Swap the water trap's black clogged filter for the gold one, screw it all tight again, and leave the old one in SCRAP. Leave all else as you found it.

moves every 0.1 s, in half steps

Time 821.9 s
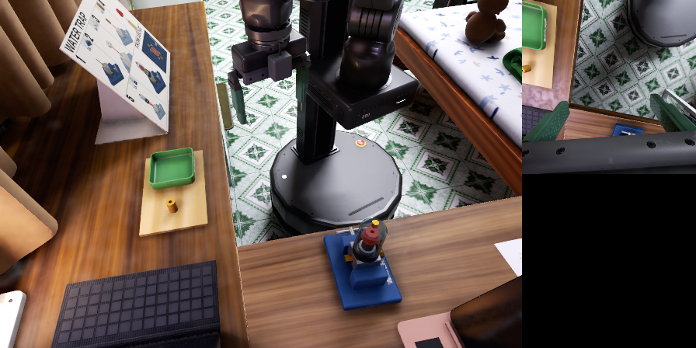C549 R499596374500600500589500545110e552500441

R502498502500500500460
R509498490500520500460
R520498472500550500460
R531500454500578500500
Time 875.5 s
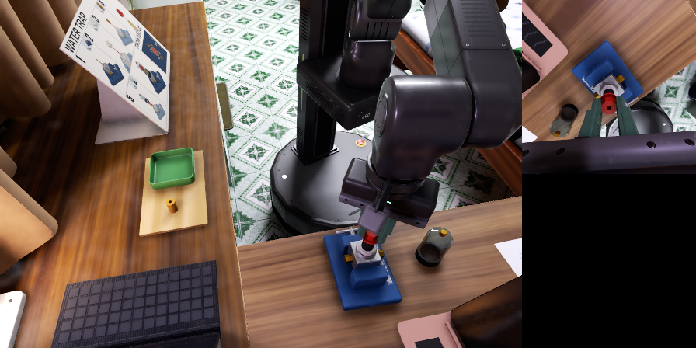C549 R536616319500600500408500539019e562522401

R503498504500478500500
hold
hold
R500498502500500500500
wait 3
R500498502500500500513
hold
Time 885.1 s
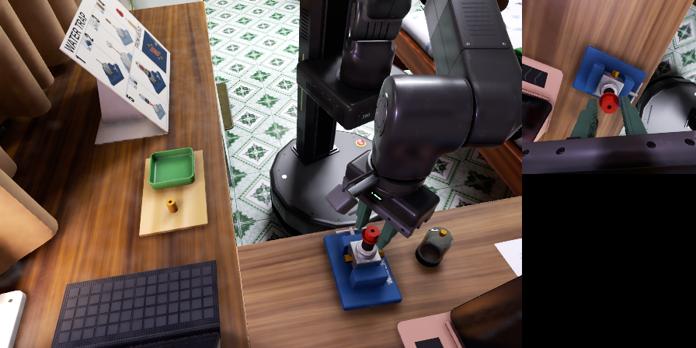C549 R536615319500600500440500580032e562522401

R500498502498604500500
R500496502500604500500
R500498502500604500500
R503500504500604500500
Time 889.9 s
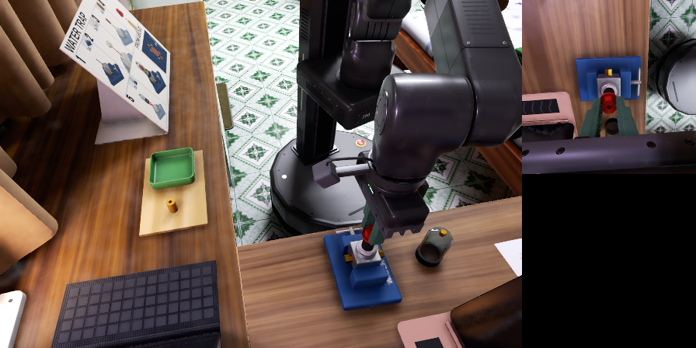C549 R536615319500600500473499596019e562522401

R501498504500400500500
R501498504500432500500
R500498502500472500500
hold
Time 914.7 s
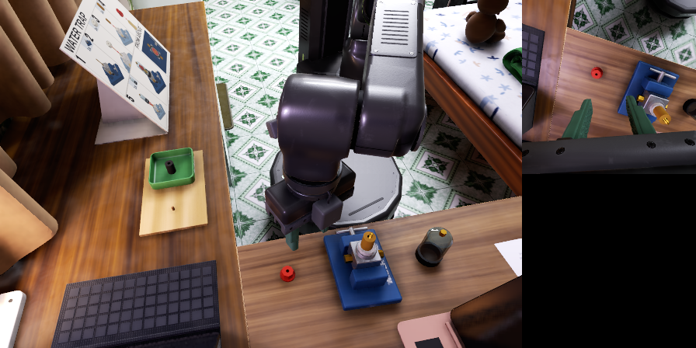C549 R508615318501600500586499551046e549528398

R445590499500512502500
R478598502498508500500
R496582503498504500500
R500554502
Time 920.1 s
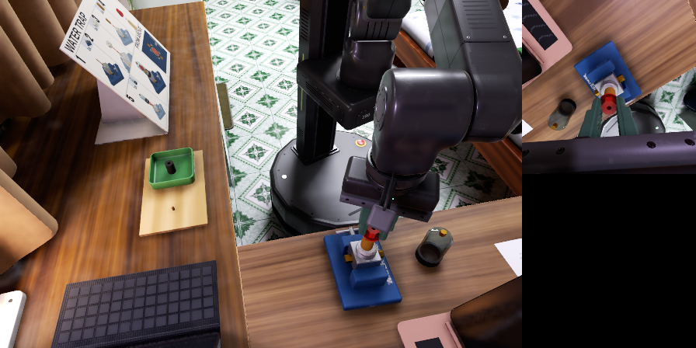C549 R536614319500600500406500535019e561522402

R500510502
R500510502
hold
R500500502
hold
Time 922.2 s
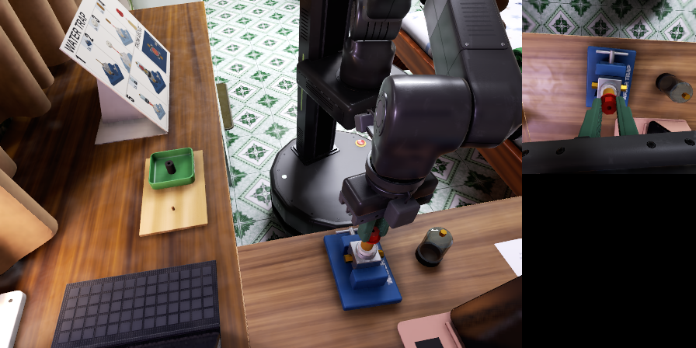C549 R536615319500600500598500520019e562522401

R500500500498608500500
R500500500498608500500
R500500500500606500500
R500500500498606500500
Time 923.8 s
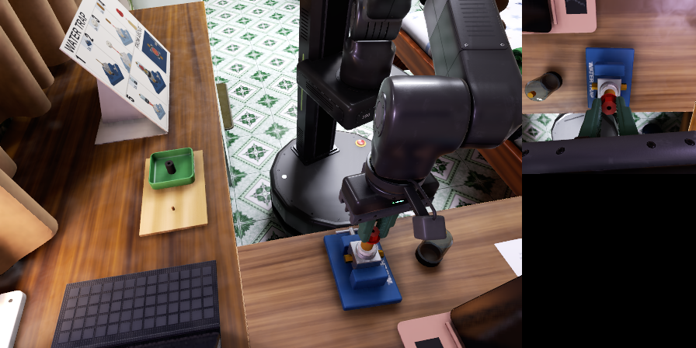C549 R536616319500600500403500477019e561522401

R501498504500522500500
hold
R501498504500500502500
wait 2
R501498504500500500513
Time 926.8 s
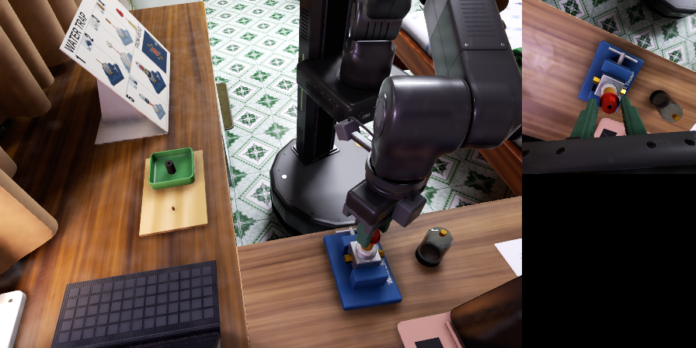C549 R536616319500600500574500568032e561522401

R501498504500396500500
R500498502500396500500
R500498502500396500500
R500498502500396500500
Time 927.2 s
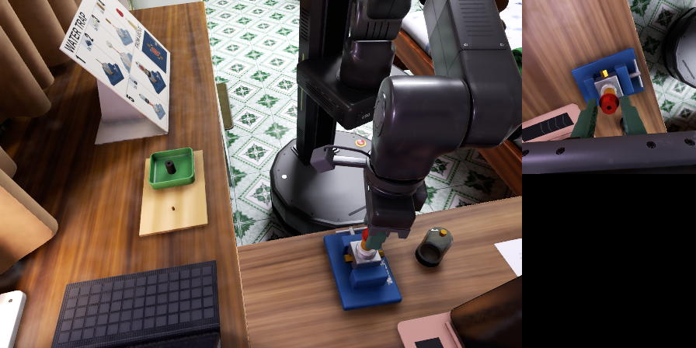C549 R536616319500600500504500600032e561522401

R500498502500396500500
R500498502498396500500
R500498502498396500500
R503498504500402500500
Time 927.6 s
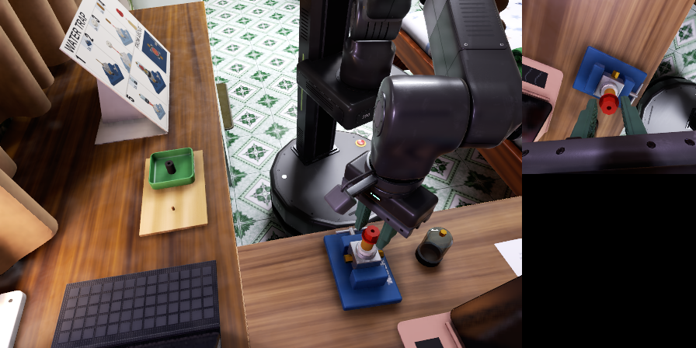C549 R536616319500600500433500574032e561522401

R502498502500438500500
hold
hold
R501498504500500500469
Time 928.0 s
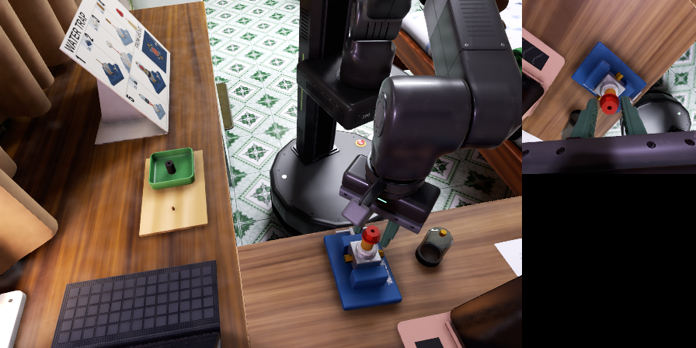C549 R536616319500600500421500561032e562522401

hold
hold
hold
R500498502500508500500
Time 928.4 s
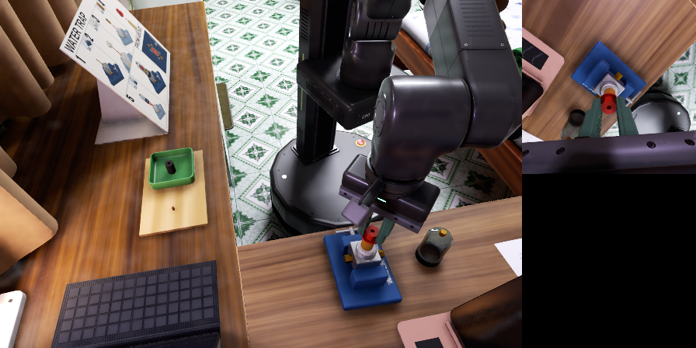C549 R536616319500600500421500561019e561522401

R500498502500544500500
R500498502500582500500
R500498502500600500500
R500498502500604502500
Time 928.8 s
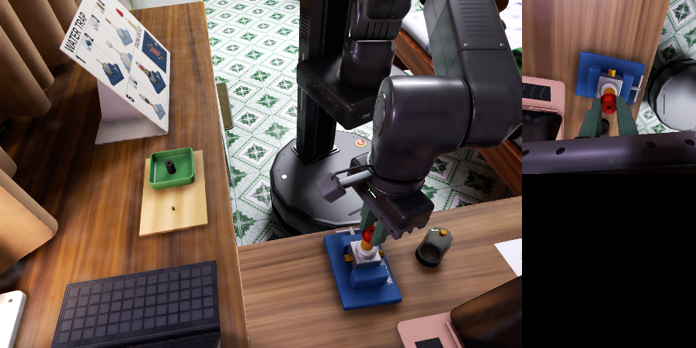C549 R536616319500600500470500595019e561522401

R500498502500604502500
R500498502500604500500
R500498502500604500500
R500498502500604500500
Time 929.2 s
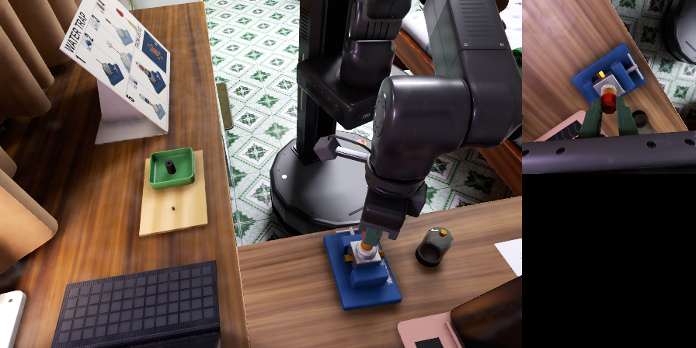C549 R536616319500600500546500589019e561522401

R500498502500604500500
R500498502500604500500
R500498502500604500500
R500498502500606500500
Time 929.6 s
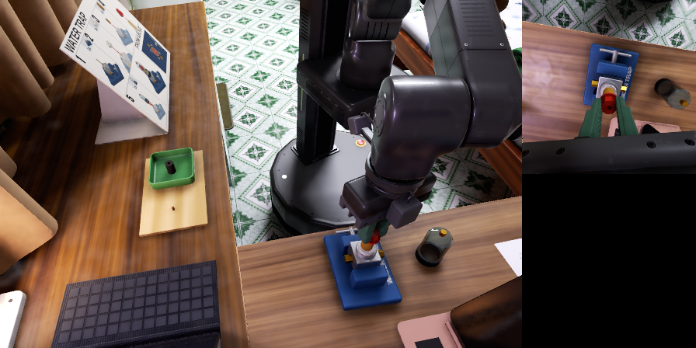C549 R536616319500600500595500530019e562522401

R500498502500606500500
R500498502500604500500
R500498502500604500500
R500498502500604500500
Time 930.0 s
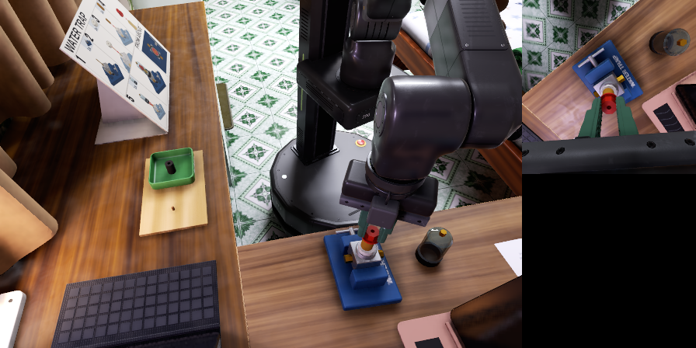C549 R536616319500600500589500453019e562522401

R500498502500604500500
R500498502500604500500
R500498502500604500500
R500498502500604500500
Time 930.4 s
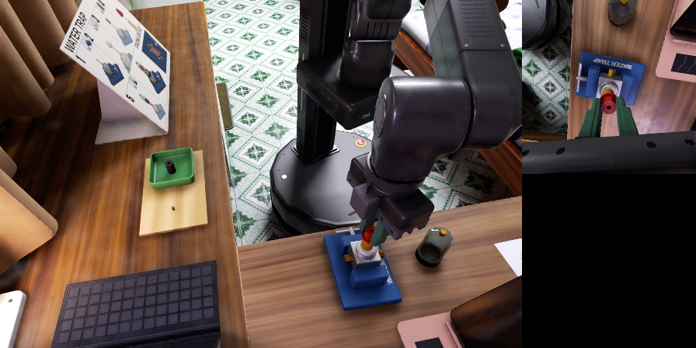C549 R536616319500600500530500405019e561522401

R500498502500604500500
R500498502498604500500
R500498502498604500500
R500498502500604500500
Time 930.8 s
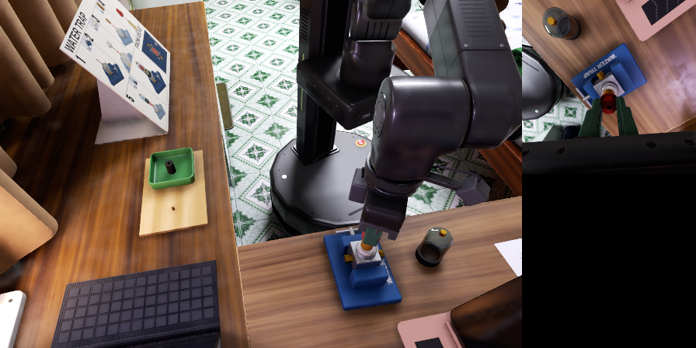C549 R536616319500600500454500411019e561522401

R500498502500604500500
R500498502500604500500
R500498502500604502500
R500498502500596502500
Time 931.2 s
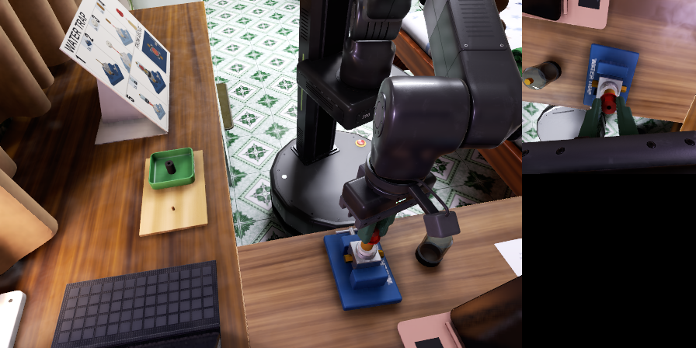C549 R536616319500600500405500469019e561522401

R500498502500560500500
R500498502500522500500
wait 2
R500498502500500500513
hold
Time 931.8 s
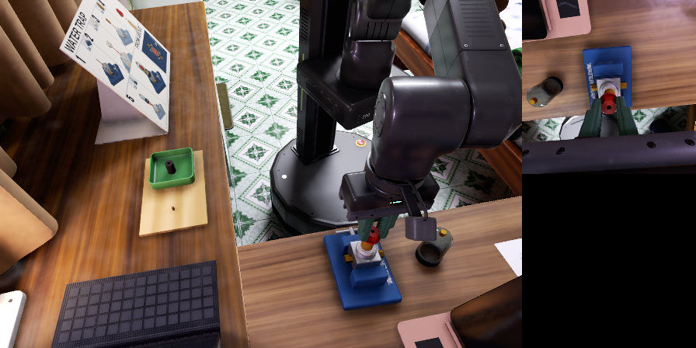C549 R536616319500600500401500487019e561522401

hold
hold
hold
hold
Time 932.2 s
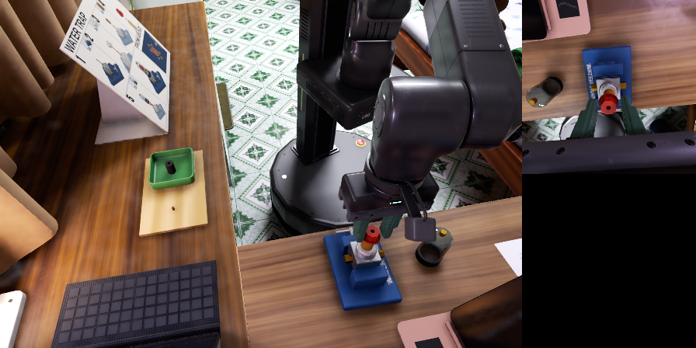C549 R536616319500600500401500487032e561522401

R502498502500492500500
R502498502498456500500
R500498502498418500500
R501496504500400500500
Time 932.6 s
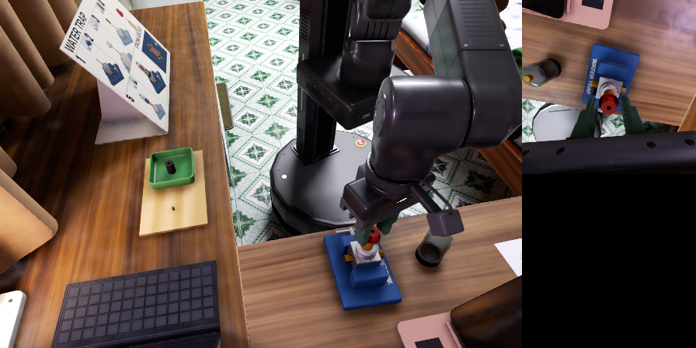C549 R536616319500600500415500448032e561522401

R500498502500396500500
R500498502500396500500
R500498502500396500500
R501498504500396500500
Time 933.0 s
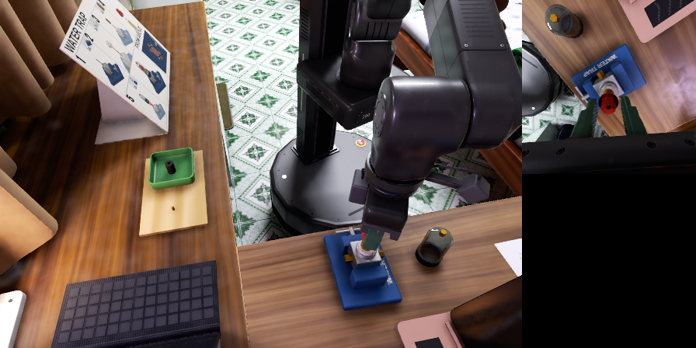C549 R536616319500600500476500403032e561522401

R501498504500396500500
R500498502500396500500
R500498502500396500500
R502498502500396500500
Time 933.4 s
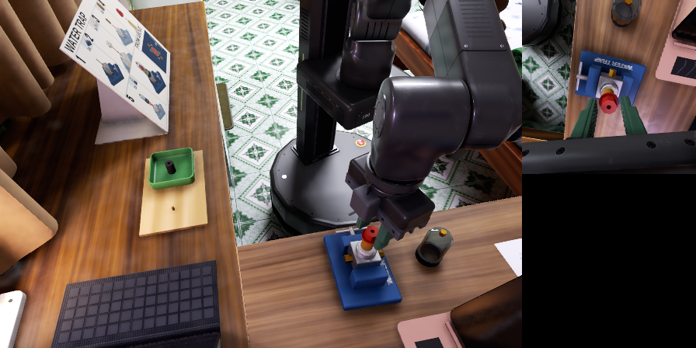C549 R536616319500600500552500415032e561522401

R502498502500396500500
R500498502500396500500
R500498502500396500500
R500498502498396500500
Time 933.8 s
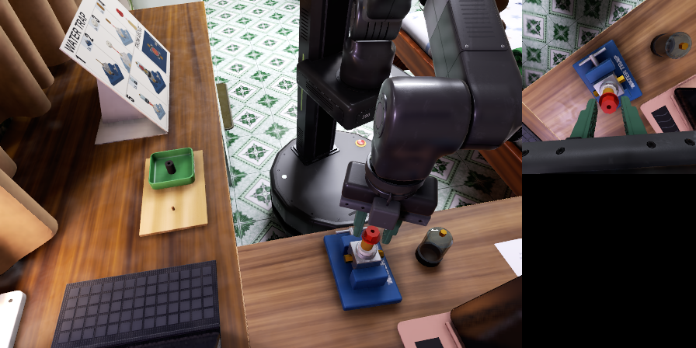C549 R536616319500600500597500476032e561523401

R501498504500396500500
R501498504500396500500
R500498502500396500500
R500498502500396500500
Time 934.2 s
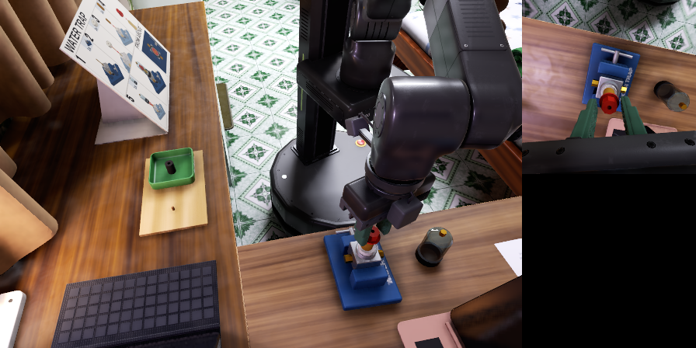C549 R536616319500600500585500552032e561522401

R500498502500396500500
R500498502500396500500
R500498502498396500500
R502498502498396500500
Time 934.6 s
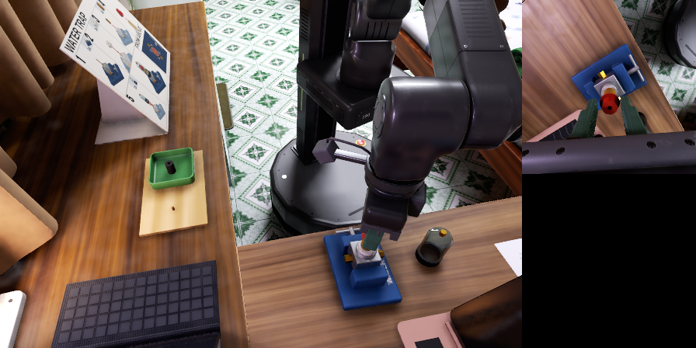C549 R536616319500600500524500597032e561522401

R503496504500396500500
R501498504500396500500
R500498502500396500500
R500498502500396500500
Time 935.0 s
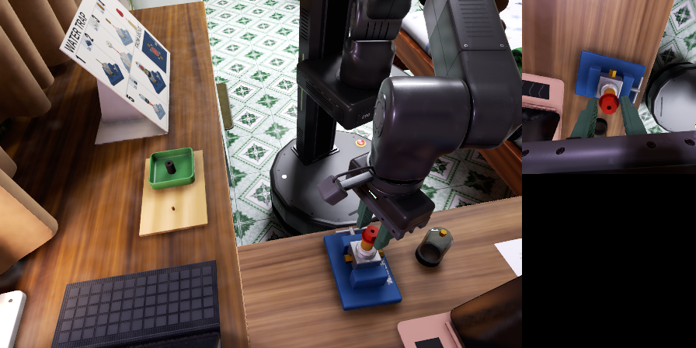C549 R536616319500600500448500585032e561522401

R500498502500402500500
R500498502498440500500
R500498502498478500500
hold
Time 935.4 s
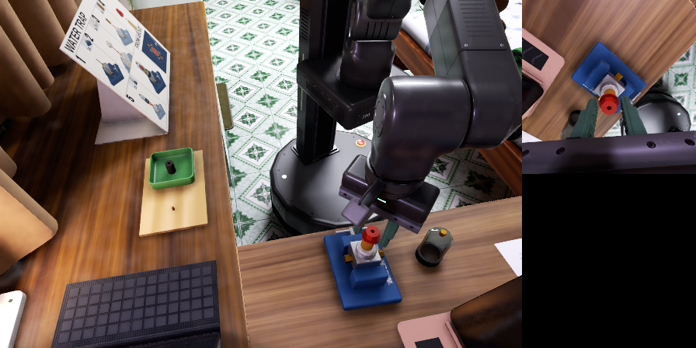C549 R536616319500600500420500560032e561522401

R500498502500500500469
hold
hold
hold
hold
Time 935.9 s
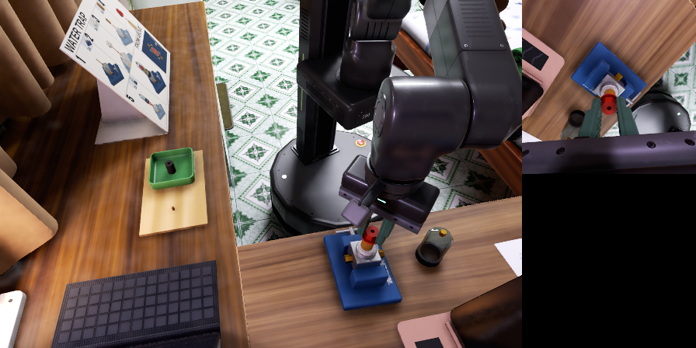C549 R536616319500600500420500561019e561522401

hold
R503498504500508500500
R503498504500544500500
R503498504500582500500
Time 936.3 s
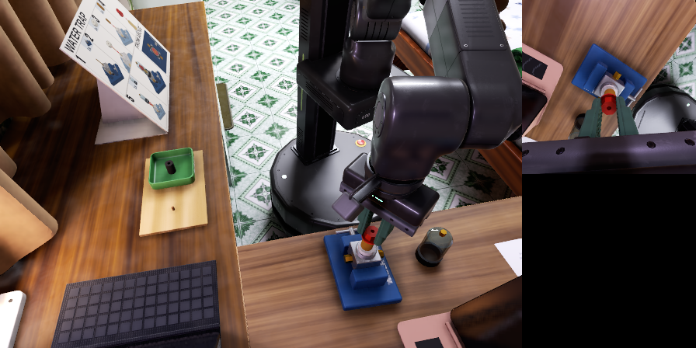C549 R536616319500600500430500571019e561522401

R503498504500602500500
R503498504500606500500
R502498502500604500500
R502498502500604500500
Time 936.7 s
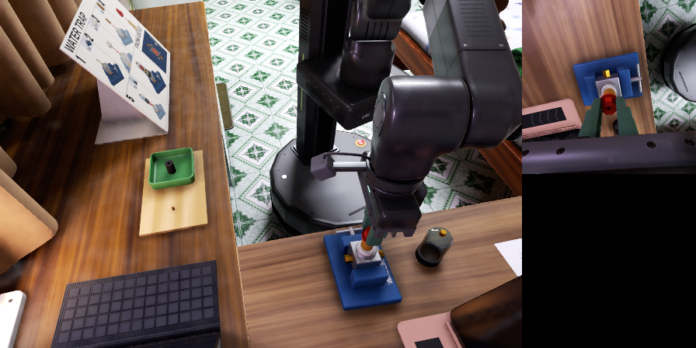C549 R535616319500600500509500600019e561522401

R502498502500604500500
R502498502500604500500
R502498502500604500500
R502498502500604500500
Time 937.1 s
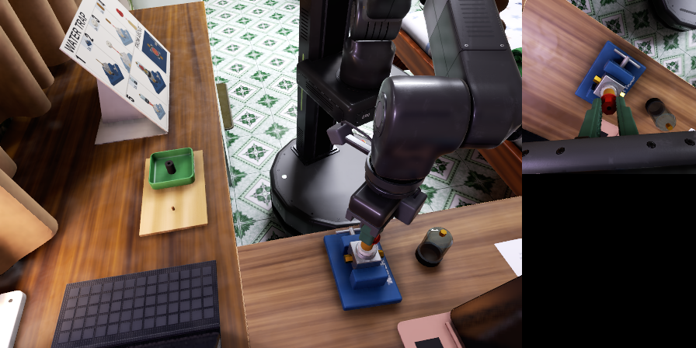C549 R536616319500600500570500572019e562522401

R502498500500604500500
R502498500498604500500
R502498500498604500500
R502498500498604500500
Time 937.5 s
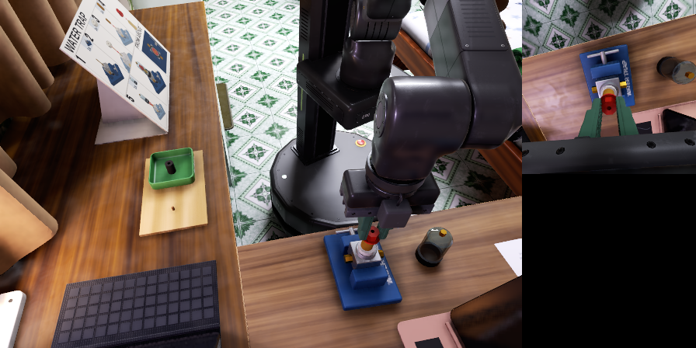C549 R536616319500600501600500492019e562522401

R500498500498604500500
R500498500498604500500
R500498500498606500500
R500498500498606500500
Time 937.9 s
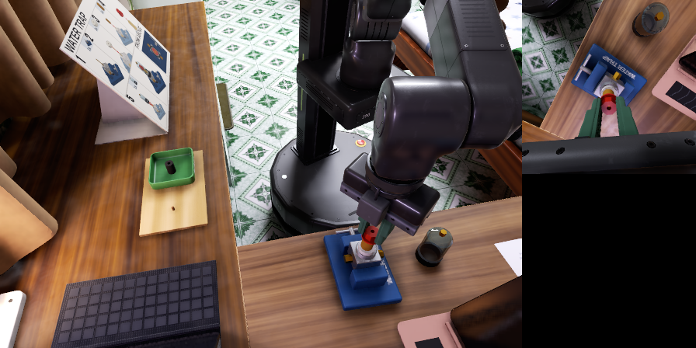C549 R536616319500600500564500423019e562522401

R500498500498604500500
R500498500500604500500
R500498500500604500500
R498498502500604502500
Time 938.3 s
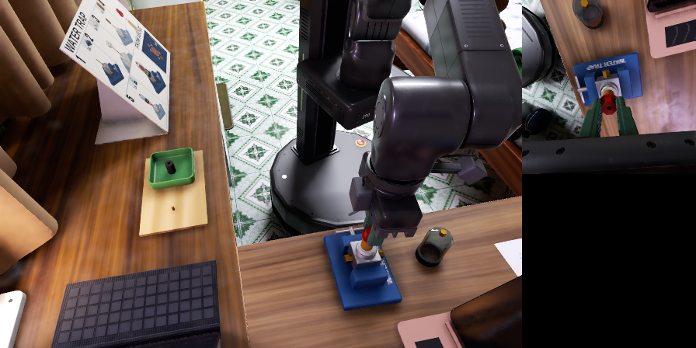C549 R536616319501600500491500400019e561522401

R498498502500604502500
R498498502500604502500
R498498502500604502500
R498498502500604500500
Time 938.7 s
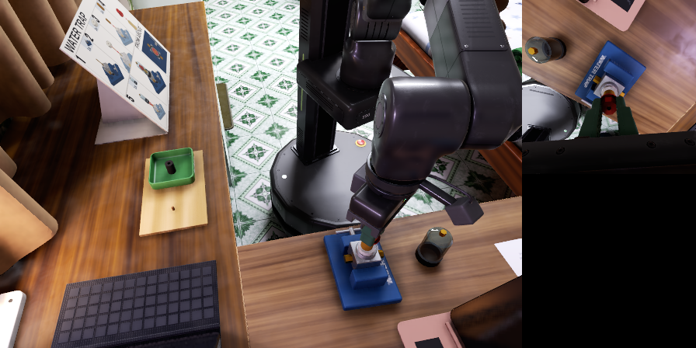C549 R536616319500600500423500436019e562522401

R500498502500604500500
R501498504500598500500
R501498504500560500500
R501498504500522500500
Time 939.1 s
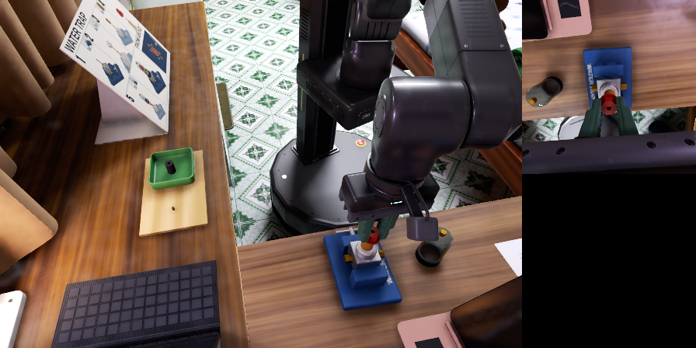C549 R536616319500600500401500487019e561522401

hold
hold
R501498504500498500513
hold
hold
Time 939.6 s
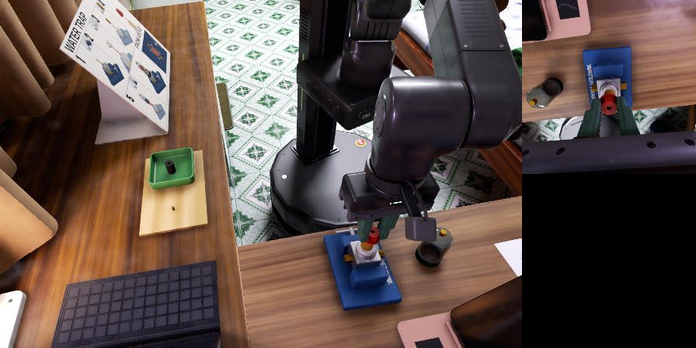C549 R536616319500600500401500487031e561522401

hold
R500498502500492500500
R500498502500456500500
R500498502500418500500
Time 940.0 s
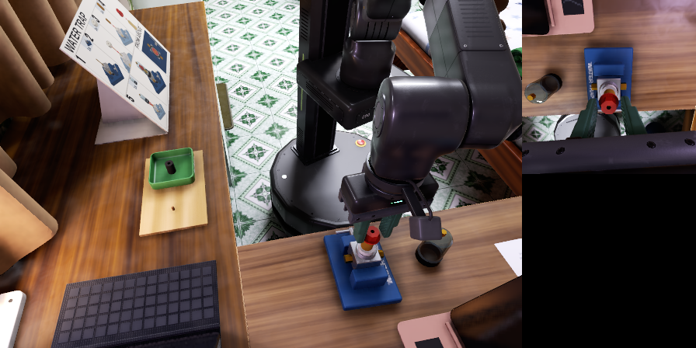C549 R536616319500600500404500473032e561522401

R500498502500400500500
R500498502500396500500
R500498502500396500500
R502498502500396500500
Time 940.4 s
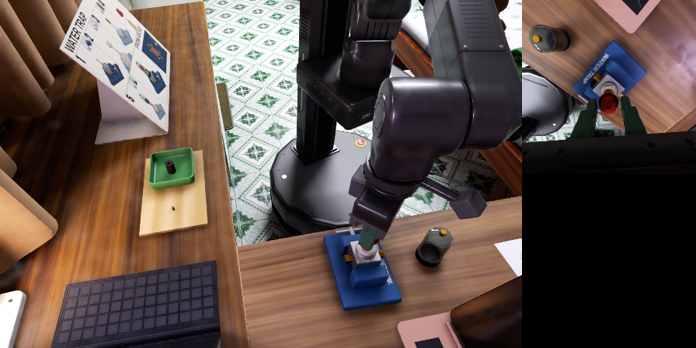C549 R536616319500600500441500419032e561523401

R502498502500396500500
R501498504498396500500
R501498504498396500500
R500496502500396500500
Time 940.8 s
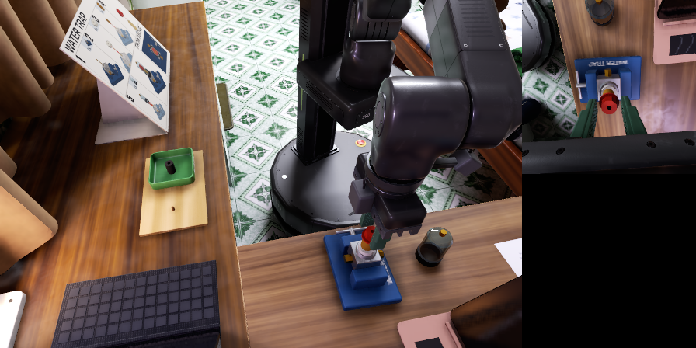C549 R536616319500600499525500403032e562522402

R500498502500396500500
R500498502500396500500
R500498502500396500500
R500498502500396500500
